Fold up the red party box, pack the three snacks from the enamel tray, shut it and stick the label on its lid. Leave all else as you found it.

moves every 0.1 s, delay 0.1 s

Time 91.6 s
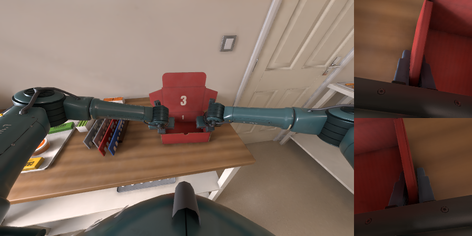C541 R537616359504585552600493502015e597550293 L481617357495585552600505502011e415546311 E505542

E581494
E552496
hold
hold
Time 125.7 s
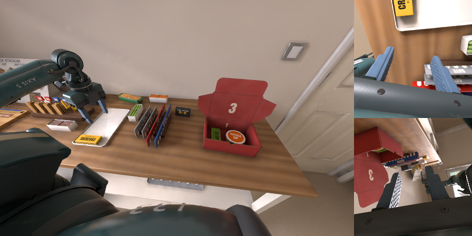C540 R610569281419550530466501406040e627545195 L410582343500600500540499591062e374542281 E527540

L454508499500487501500
L465519500500488501500
Re500500501 L477532500500489500500e498502488
L489545500500489500500e500503494
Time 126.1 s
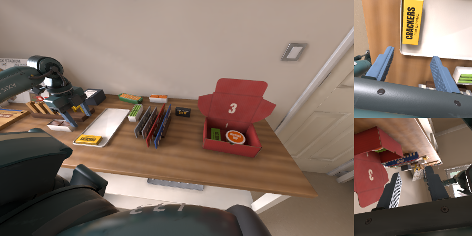C540 R610569281419550530466501406040e627545195 L394586343500600500525500597062e371542272 E527540

L496548500500490500500e500502498
L500532500500494500500
L501512500
hold
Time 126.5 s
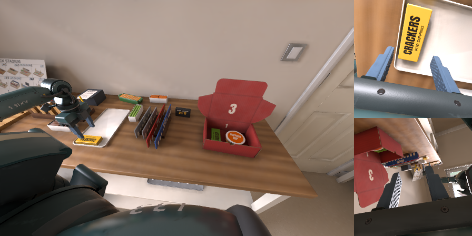C540 R610570281419550530466501406040e627545195 L391604343500600500512500599062e371543271 E527540

hold
L490511499
L481522499
L483529499
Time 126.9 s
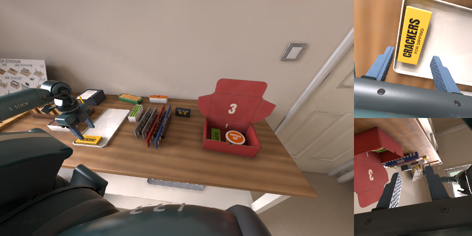C540 R610570281419550530466501406040e626545195 L389606343500600500512500599062e371543271 E527540

L493528500
L499521500
L500513500501500501500
hold
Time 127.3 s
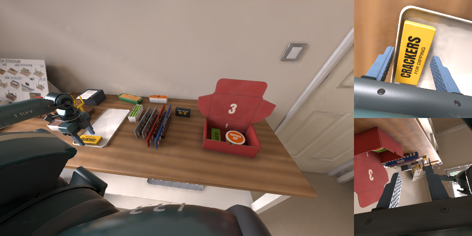C540 R610570281419550530466501406040e626545195 L385617342500600500512500599062e371543271 E527540

hold
L500500500
hold
L500500500500500500497
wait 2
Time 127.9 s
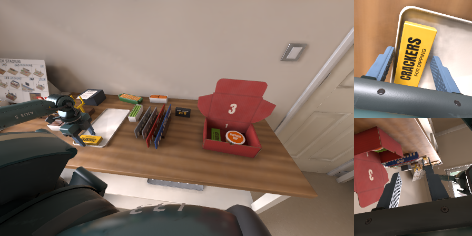C540 R610570281419550530466501406040e627545195 L386617342499600501512499599062e371543271 E527540

L500500500500500500497
hold
L500500500500500500497
hold
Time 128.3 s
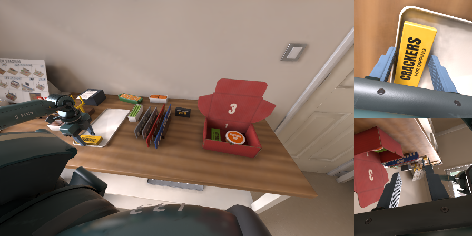C540 R610570281419550530466501406040e627545195 L386617342499600501512499599056e371543271 E527540

L500500500500500500497
hold
L500500500500500500497
hold
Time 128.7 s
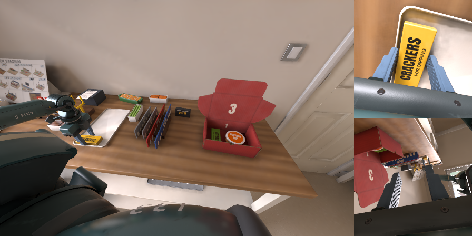C540 R610570281419550530466501406040e627545195 L386617342499600501512499599050e371543271 E527540

L500500500500500500497
hold
L500500500500500500497
hold
hold
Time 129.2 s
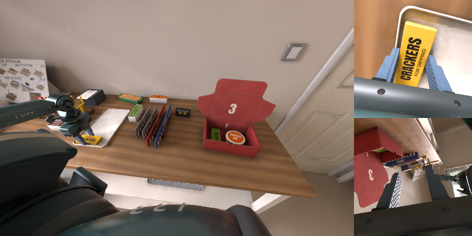C540 R610570281419550530466501406040e627545195 L386617342499600501512499599044e371543271 E527540

L500496500
L500478500e499503494
L500462499e498503491
L500469499
hold
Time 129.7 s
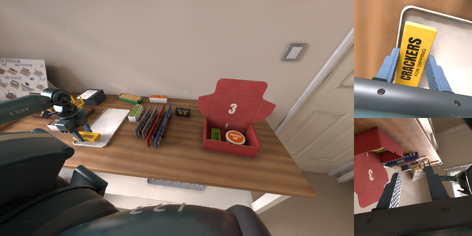C540 R610570281419550530466501406040e627545195 L386609342499600501512499599044e371543269 E527540

L500499500
hold
L500496500
L500477500
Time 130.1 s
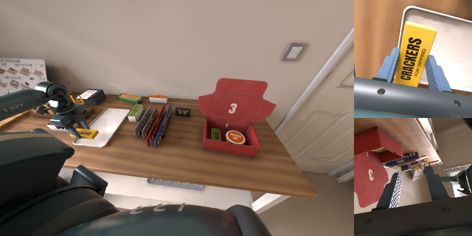C540 R610569281419550530466501406040e627545195 L386606342499600501512499599044e371543269 E527540

L501458500
L506451499500502500500
L512457500500503500500e502503507
L524469501499506500500
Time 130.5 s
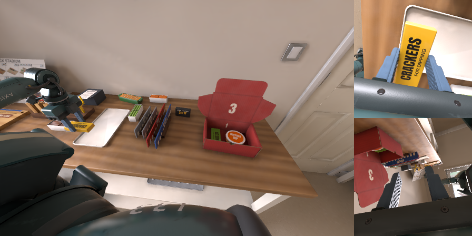C540 R610569281419550530466501406040e627545195 L386592342499600501513499599044e371542269 E527540

L535481501499509500500
L545492501499512500500
L551497502500514500500
L554500502500515500500
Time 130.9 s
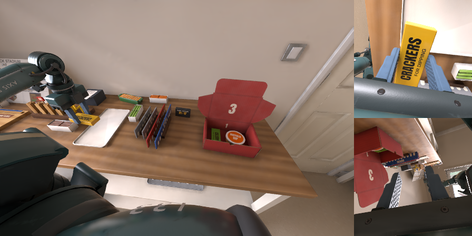C540 R610570281419550530466501406040e627545195 L400583343500600500525500597044e372543275 E527540

L555501501500515500500
L555501502500514500500
L555501502500514500500
L554501502500514499500
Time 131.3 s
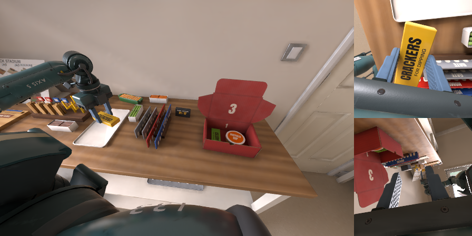C540 R610570281419550530466501406040e627545195 L423583344499600500545500589044e376541287 E527540

L554501501500515499500
L554500502500515500500
L555500502500515500500e530496539
L555500502500514500500e533495537
